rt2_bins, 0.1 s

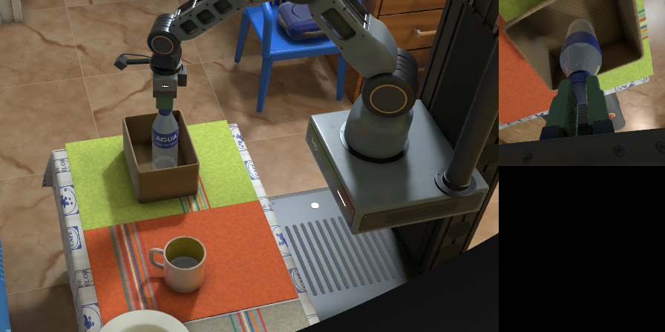R 489 -224 664, 1 -1 -100, -24 -97 1, 14. Camera 807 1125 1897, -26 -64 -72, -95 29 8

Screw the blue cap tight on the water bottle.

0 128 128 133 128 128 128 218
